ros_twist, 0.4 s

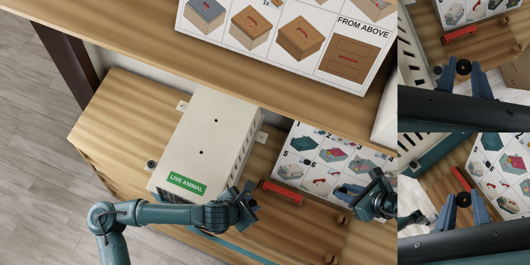R 608 -129 1189, 26 55 -79, 90 -44 -1, 24. L 491 92 1143, 51 -35 -78, -57 -82 0, 24. Base. Camera 179 124 2248, 38 16 -91, 39 -92 0

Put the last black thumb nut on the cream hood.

right_twist: {linear: {x: 0.000, y: 0.000, z: 0.000}, angular: {x: 0.00, y: 0.00, z: 0.00}}
right_gripper: {position: 0.016}
left_twist: {linear: {x: 0.150, y: 0.166, z: 0.040}, angular: {x: 0.00, y: 0.00, z: -0.06}}
left_gripper: {position: 0.016}
cmd_vel: {linear: {x: 0.000, y: 0.000}, angular: {z: 0.000}}
